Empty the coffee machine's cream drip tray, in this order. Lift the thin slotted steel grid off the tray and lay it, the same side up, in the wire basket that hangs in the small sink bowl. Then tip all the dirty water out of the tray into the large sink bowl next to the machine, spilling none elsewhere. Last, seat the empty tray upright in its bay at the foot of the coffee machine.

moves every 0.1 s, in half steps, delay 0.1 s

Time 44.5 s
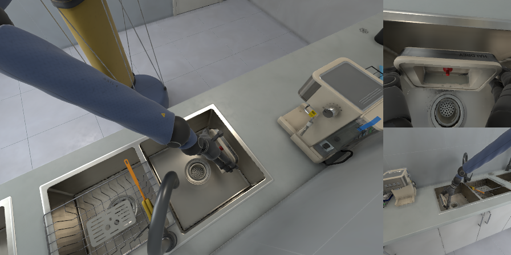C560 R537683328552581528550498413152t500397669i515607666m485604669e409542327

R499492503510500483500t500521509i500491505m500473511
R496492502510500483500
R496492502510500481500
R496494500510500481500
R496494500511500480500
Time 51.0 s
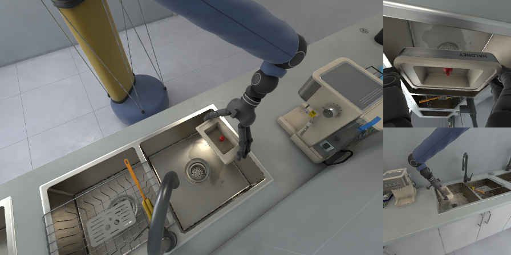C560 R537655331464589470562499421152t500396669i515608666m485604669e472523352

R568488604495444504500e558480552
R566488605500442500500e547482541
R568488602500442500500e542484539
R569482601500442500500e537482539
R568492602500442500500e536486539
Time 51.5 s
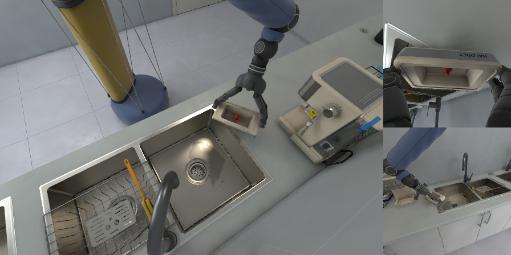C560 R555652356482586453592498462152t500396669i515608666m485604669e487515365

R568486598502444499500
R569488595502442499500
R575492584500442500500
R583500572500442500500e526498532
R591508558502444499500e516520517
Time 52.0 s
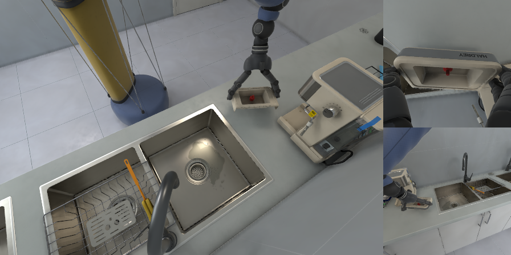C560 R575650380507586450599499513152t500396669i515608666m485604669e495511374

R594512544501448497500e504544500
R589516528501456497500e498556496
R583514518501464497500
R574514507501476497500
R561514501501488497500
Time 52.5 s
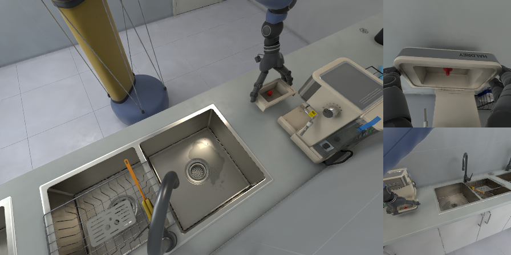C560 R599655389526587458586499551152t500396669i515608666m485604669e498518378

R547512494
R532508493499498498500
R513504495
hold
R497496499
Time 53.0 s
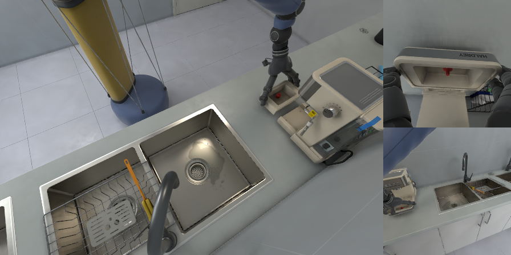C560 R609658387528587459584499554152t500396669i515608666m485604669e502522383

R498494501
hold
Rt500519509i500495503m500471511
R504500494t500516508i500497502m500475510
R511504485497502499500t500514507i500499501m500477509
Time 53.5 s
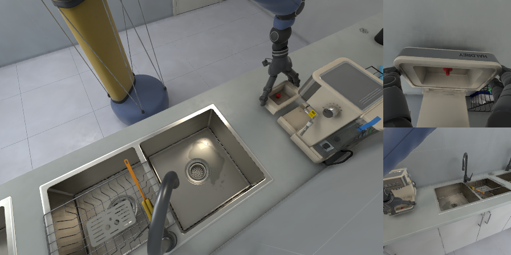C560 R609658387528587459584499554152t500396669i515608665m485604669e502522383

R519504473495504498500t500513507m500479509
R525500466495502498500t500512506m500480508
R526498459495500498500m500481508
R524498458495500498500t500512506e509514516
R520498464497500497500t500511506m500482508e508512514
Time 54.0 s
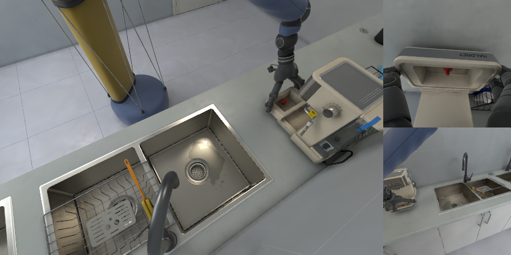C560 R615659378528585455585500553152t500396668i515609665m485604669e503525386

R518496471
R515496474
R514498477e504528509
R514498477m500483507e500534506
R511498480t500509505m500486507e500532506
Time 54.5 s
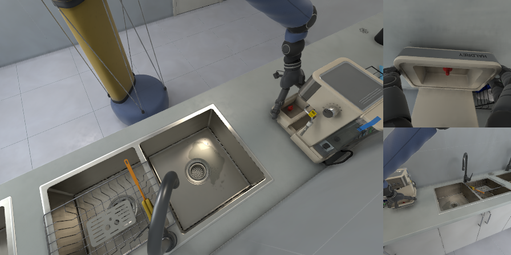C560 R620660370529584455585499553152t500395668i515609665m485604669e504528387

R507496486t500504502i500499500m500494503e500528504
Rt500499500i500501500m500501500e503520507
Rt500498499i500502499m500502499
Rt500497497i500504498m500503497
Rt500497496i500505497m500504496
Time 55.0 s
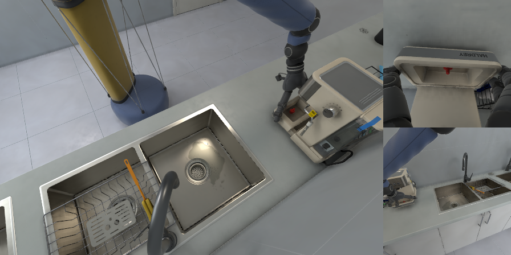C560 R622660367529584454585499553152t500393667i515611664m485606668e504531387

Rt500495495i500503498
Ri500499500m500503498
Rt500497498i500497501m500502498
R496496506i500498501m500502499
R493496509
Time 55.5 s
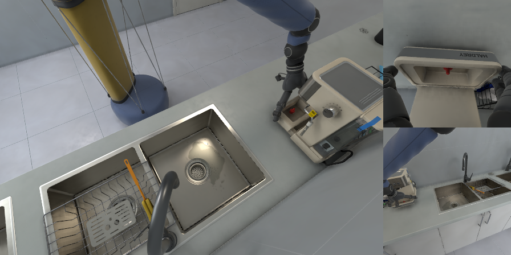C560 R622660367529584454585499553152t500388662i515611664m485610664e504531387

R489496515
R485496521t500501501i500498502m500498502
R486496523t500510508i500489508m500489508
R490496517t500511509i500488509m500487509
Rt500511509i500488509m500487509
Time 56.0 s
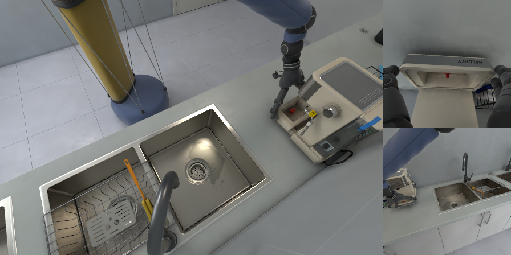C560 R619660371529584454585499553152t500392666i515606668m485606668e503530386

Rt500500499i500501499m500500499
R497498503t500504501i500499499m500496501
Rt500509504i500495501m500492503
Rt500511505i500493503m500490505
Rt500511505i500493503m500489505
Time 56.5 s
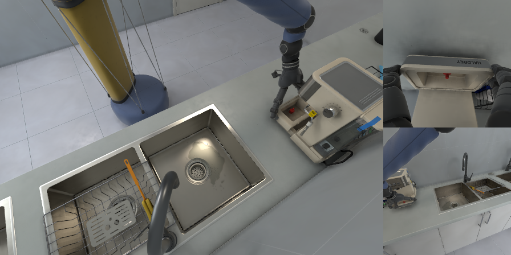C560 R619660372529584455585499553152t500396669i515601671m485604669e503530385

Rt500509505i500494503m500490505
R501496497t500506503i500495502m500492504
R504496494t500505503i500497502m500493504
R505498491t500504502
R503498492t500503502i500498501m500494503
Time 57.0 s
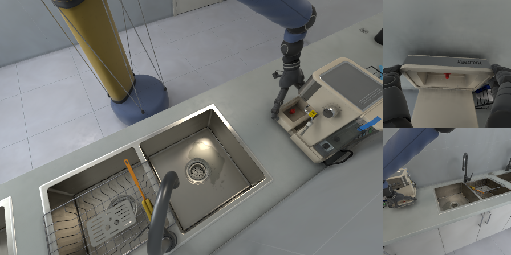C560 R619660371529584455585499553152t500396669i515601671m485604669e503530386

R503498492
R504498490t500503502
R505496491i500499501m500495502
R505496491m500496502
R505498491i500498501
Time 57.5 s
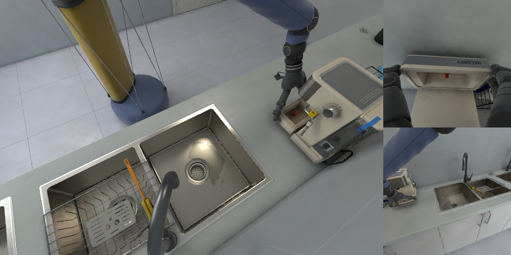C560 R621660369529584455585499553152t500395668i515601671m485604670e503531386

R504498490m500495503
R503496492
R503496492t500503502i500498501m500495503
Rt500501501i500499501m500498501
R497496503t500500499i500501500m500501500
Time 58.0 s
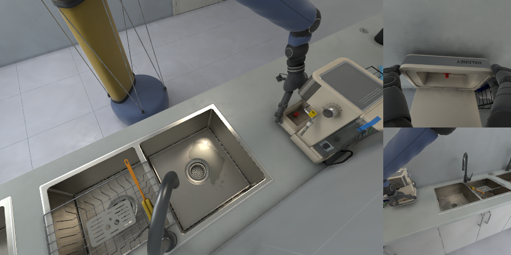C560 R622660366529584455585499553152t500394668i515601671m485604670e504532387

Rt500499499i500502499m500502498
Rt500497498i500503497m500503497
Rt500496497i500504496m500504496
hold
Rt500498498i500504497
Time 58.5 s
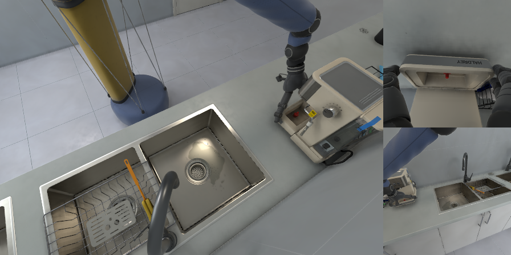C560 R622660366529584455585499553152t500391665i515605668m485608666e503532387

R498494505t500494495i500509495m500506496
R493494509t500491493i500512494m500510495
R486488519
R479478532t500496496
R472462544i500501499
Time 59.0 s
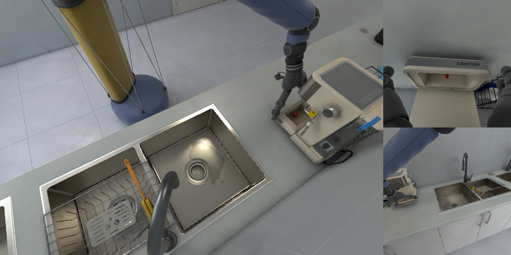C560 R620659369529584454585499553152t500382658i515618661m485619660e503531386

R467446557
R464436560e495460489
R464430556e496458491
R470434549e499462492
R476446538e501472497
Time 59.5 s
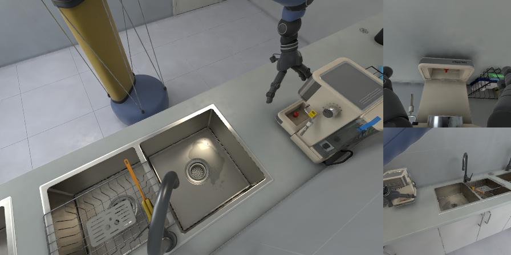C560 R612644382530584454585499553152t500381657i515618660m485619660e500520380

R485462526
R493480514
hold
hold
hold
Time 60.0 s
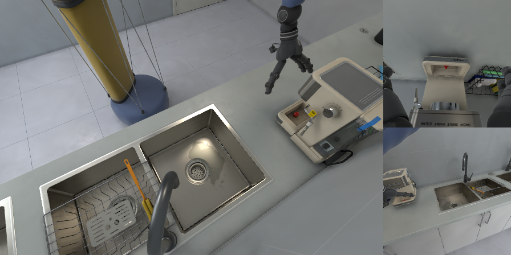C560 R610638387529584454585499553152t500381657i515619660m485619660e499515379

hold
hold
hold
hold
hold
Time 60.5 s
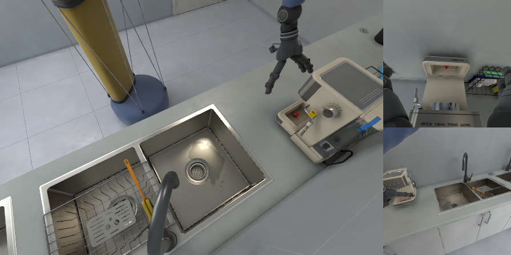C560 R610638387529584454585499553152t500381657i515619660m485619660e500515380

hold
hold
hold
hold
hold
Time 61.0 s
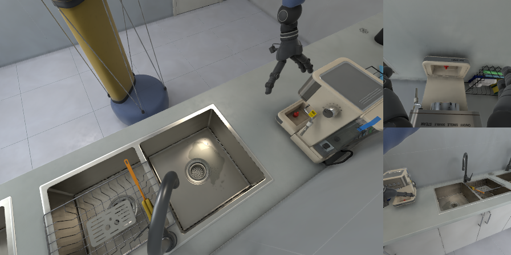C560 R610638386529584454585499553152t500381657i515619660m485619660e500515380

hold
hold
hold
hold
hold
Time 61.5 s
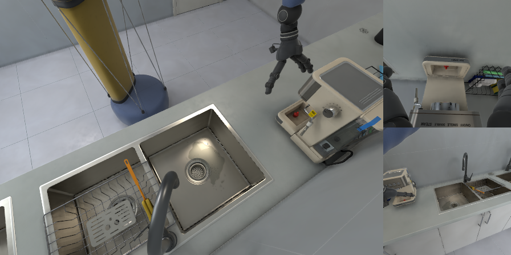C560 R610638386529584454585499553152t500381657i515619660m485619660e500515380

done
